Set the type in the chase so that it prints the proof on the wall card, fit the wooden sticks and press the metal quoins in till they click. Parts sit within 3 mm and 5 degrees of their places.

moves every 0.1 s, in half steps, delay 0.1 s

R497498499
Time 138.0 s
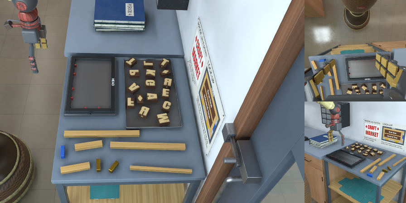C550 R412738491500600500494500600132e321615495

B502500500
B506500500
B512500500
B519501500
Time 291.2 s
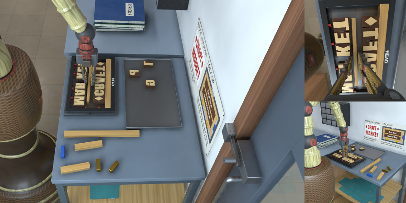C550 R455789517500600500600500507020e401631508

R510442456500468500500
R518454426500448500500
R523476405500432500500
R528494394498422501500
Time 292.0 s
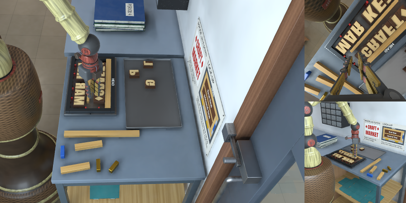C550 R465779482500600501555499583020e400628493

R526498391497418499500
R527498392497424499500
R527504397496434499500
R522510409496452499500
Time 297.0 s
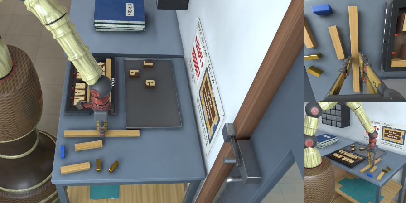C550 R478792447500600500492500600024e416642474

R491424512500492500500
R478430533500476500500
R459454568500452500500
R440480594500432500500
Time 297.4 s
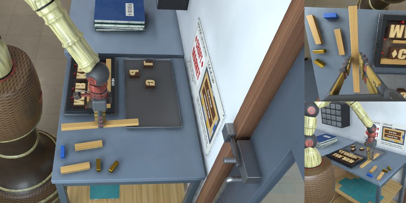C550 R475779451500600500480500598024e408634479

R435492602500424500500
R435496602501424502500
R435498602501424502500
R435498602501422502500
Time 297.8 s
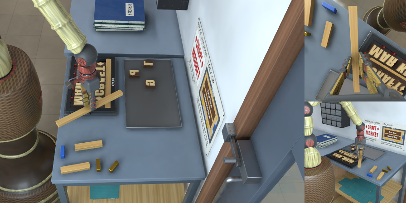C550 R462778472501600499433501574024e398627489

R435498602503422501500
R433498603503422501500
R435498602503424501500
R439500596503432501500
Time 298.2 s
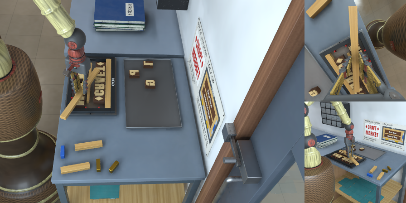C550 R449778493501600499404501528024e388623498

R444506586503446501500
R454512572503464501500
R465514555503482501500
R476512539
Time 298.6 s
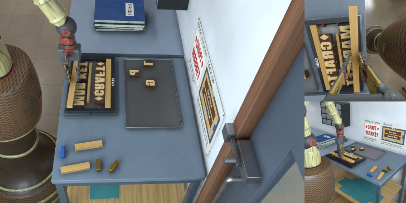C550 R438779510501600498400501494024e381622504

R483508523503498501500
R490504512
R493500505
R496498501
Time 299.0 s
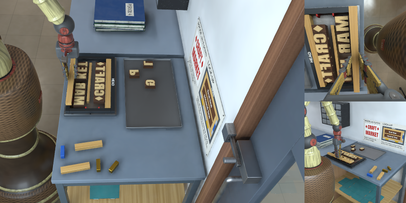C550 R435782515500600499400500492024e381622506

hold
hold
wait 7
R498498494
hold
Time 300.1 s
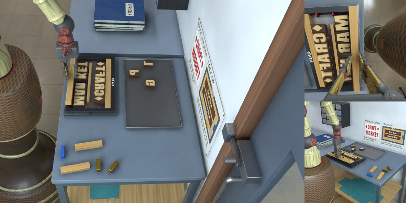C550 R435782516500600499400500492024e381622506

hold
hold
R500512500502500499500
R505524502
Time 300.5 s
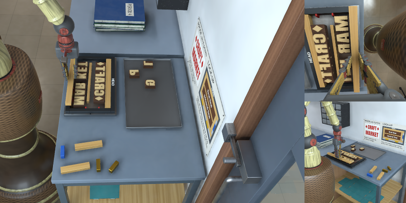C550 R435782515500600500400500492024e381623506

R516520503
R527506503
R530498502
R530496500
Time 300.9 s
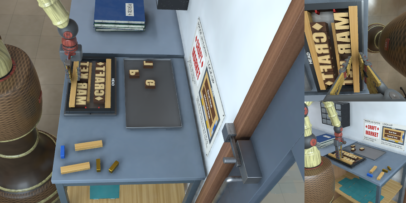C550 R439786516500600500400500492024e387625507

R525496499
R515496499
R501498502504500499500
R490502502
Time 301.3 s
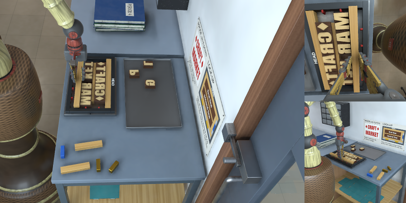C550 R444786516500600500400500492024e391626507

R488504496
R495504491
R498508494498500501500
R499512498
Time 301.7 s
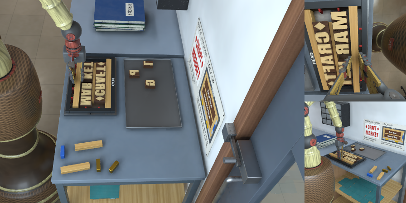C550 R442787516500600502400500492024e391626507

R498508501
hold
hold
R496490501
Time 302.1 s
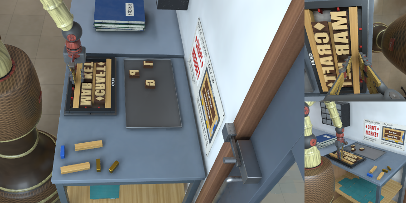C550 R442788516500600501400500492024e392627507

R496478501
R498468501
R497466499
R497474499
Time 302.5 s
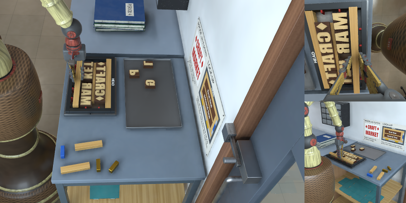C550 R442784516500600501400500492024e389625507

R497484499
R498492501
hold
R498496501
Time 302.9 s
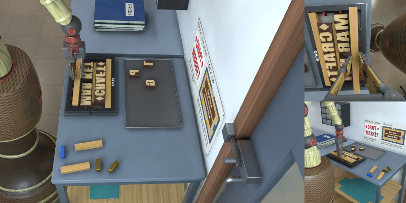C550 R442782517500600501400500492024e386624507

hold
hold
hold
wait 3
R497508497
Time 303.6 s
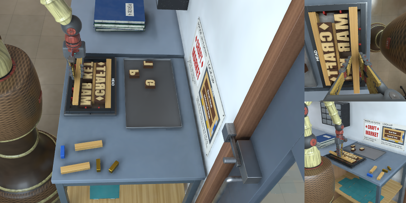C550 R442782517500600501400500492024e386624507

R497520497498500501500
R498524494
R500520494497500499500
R499512492
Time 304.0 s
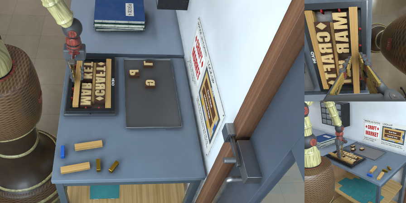C550 R442786516499600500400499492024e390625508

R497506492497500499500
R498504494496500499500
R498508501
hold
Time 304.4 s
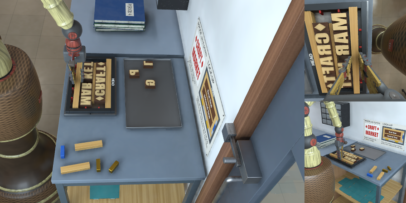C550 R442788516500600497400500492024e391627508

hold
hold
hold
R499498498500500500510
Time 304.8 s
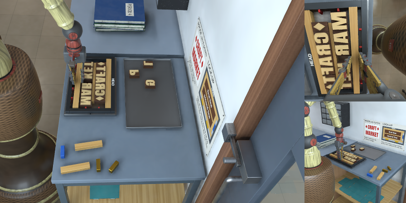C550 R442789516500600497400500492024e392627509

R499498498500500500505
hold
hold
hold
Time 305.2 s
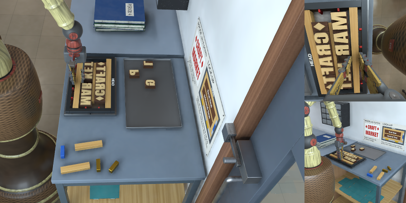C550 R442789516500600497400500492029e393627509

hold
R497496499
R497490499
R497482499
R499472498
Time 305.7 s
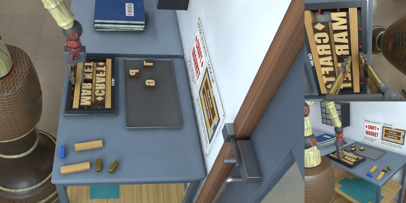C550 R442788516500600497400500492029e392627509

R499468498
R499476498
hold
hold
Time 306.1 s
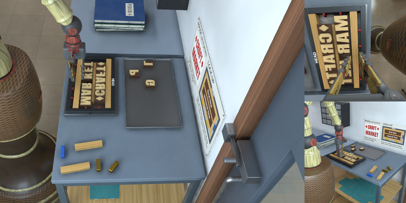C550 R442783516500600497400500492029e388625508

hold
R500496477500498500540
R502494453500498500540
R506492421502496499540
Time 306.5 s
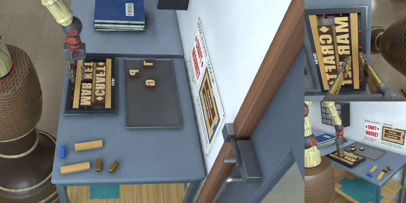C550 R443783513500600497400500491029e388625507

R509490401502494499540
R513488383500494500540
R514488374498494501540
R513488370498494501540
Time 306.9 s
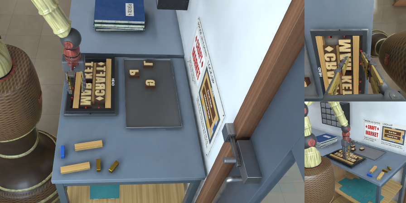C550 R445782493500600499401500488049e388624500

R513488370497494499540
R513486370497494499540
R513486372498492501540
R511488373498492501540
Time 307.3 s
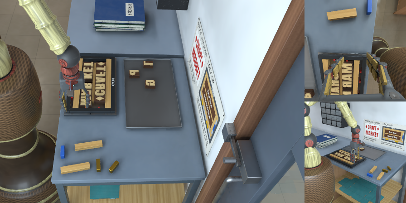C550 R448780466501600500401501483084e390625489

R513488372498494501532
R513486370496494501500
R513488372496494501500
R514492374497492499500
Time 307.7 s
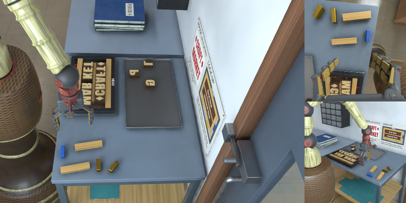C550 R451778440500600501402500478119e394627478

R513500376497494499500
R510522392498496501500
R509542414
R507550442
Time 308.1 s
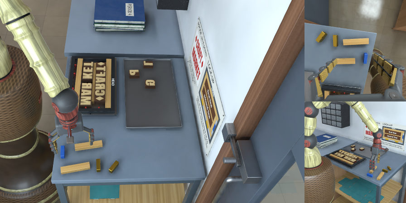C550 R454782414500600502403500474120e400636461

R504542463
R499528479
R498516488
R500506494
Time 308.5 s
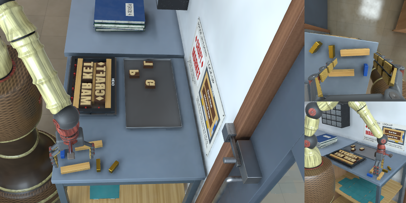C550 R455789408500600501403500474121e403640456

R499502498
R500500500
hold
hold
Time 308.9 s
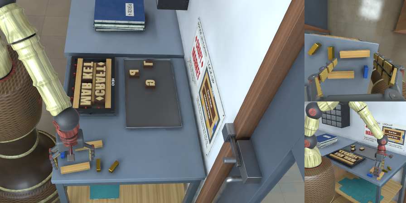C550 R455790407500600500403500474121e404641455

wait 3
R498496505
Re508494497
R498494505
hold
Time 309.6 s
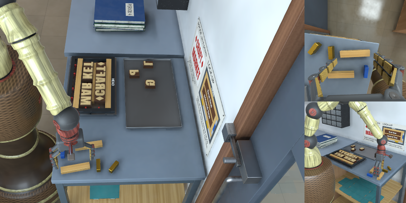C550 R455790408500600500403500474121e404641455

hold
R503506490500498500500
R505516479
R504526482
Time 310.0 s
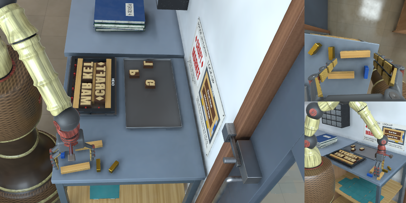C550 R456791407500600500404500474121e405641454

R502526493
R499516503
hold
hold
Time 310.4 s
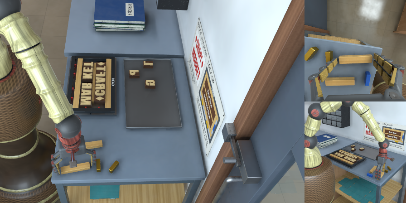C550 R456796405500600501404500474121e407645451

hold
R498496501500500500481
hold
hold
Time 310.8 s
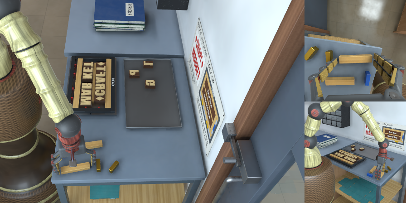C550 R456796405500600500404500474121e407645451

hold
hold
hold
hold
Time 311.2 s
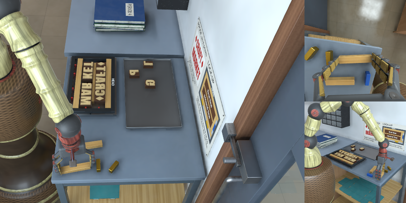C550 R456796405500600500404500474111e407645451

hold
R499494503
R499474503
R498450505
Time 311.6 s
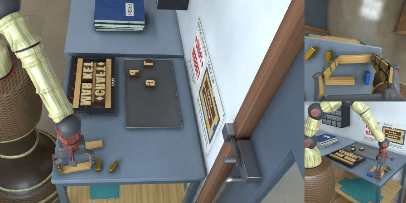C550 R456795405500600500404500474111e407645451

R497426514
R495420534500500500500
R501438572500502500500
R500466611500504500500
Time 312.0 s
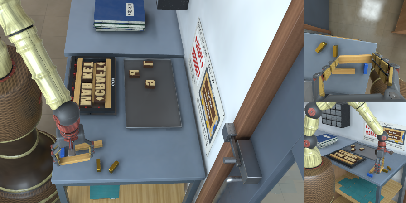C550 R456781409500600500403500474111e402637458

R499490632501504502500
R500494636502504499500
R498498637502506499500
R498498637502506499500
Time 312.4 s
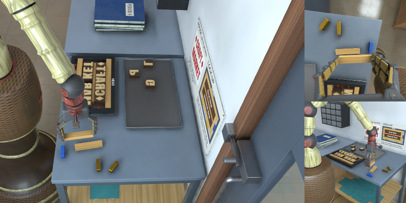C550 R457779439500600499402500478111e398629475

R498498637504504501500
R501498638504504501500
R499498639504506499500
R499498639502506499500
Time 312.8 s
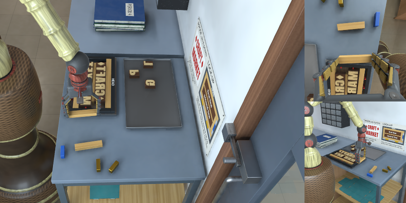C550 R457779464500600499402499481111e396627485

R498498637504504499500
R500498636504504499500
R500500636504506501500
R500498636504506501500
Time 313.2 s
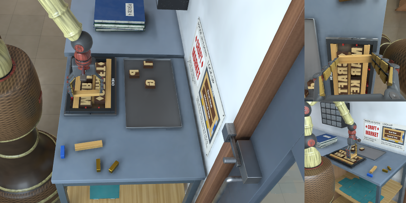C550 R457779492500600498401500485111e394625497

R500498636504504501500
R500498636504504499500
R500498636504506499500
R501498633504506501500
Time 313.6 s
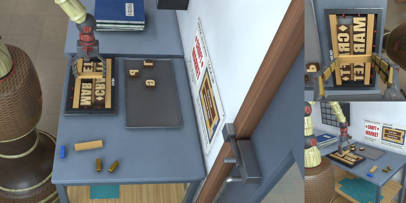C550 R457779520500600498401500489111e395625508

R501502625
R500508613504502501500
R501514591
R502518570
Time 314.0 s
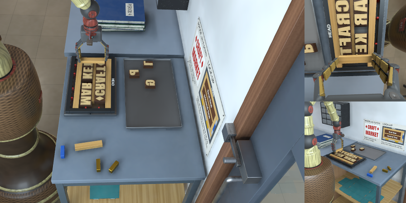C550 R457781545500600499400500492111e397627519

R500516542
R500510523
R498504511
R498500507
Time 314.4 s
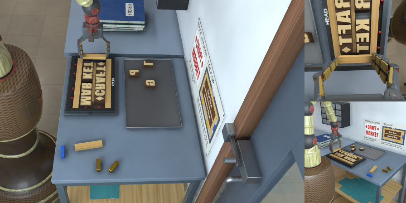C550 R457784554500600500400500492111e400630525

hold
hold
hold
hold
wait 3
